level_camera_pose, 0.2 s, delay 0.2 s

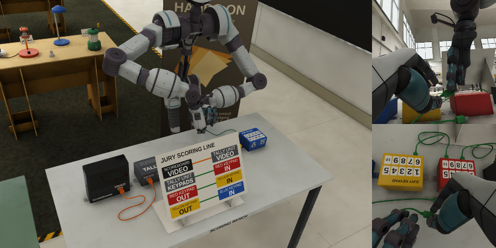R 162 1159 1577, 17 85 50, 10 48 -87, 2, tips 23 42 153, 24 71 155, 9 56 80. L 198 1159 1628, -7 43 -90, -43 81 41, 30, tips 22 -33 153, 30 -83 155, 6 -84 154. Base. Camera 1268, 3 58 81, 100 -6 0
R540790644517585550510548413002t500500500i500500500m500500500 L549790657493543410457581541030t500500500i500500500m500500500 B500500500

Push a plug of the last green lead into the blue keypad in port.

R541790644516585550510549413000t501504499i501496499m500499501 L549790656494542410456580540030i500501500
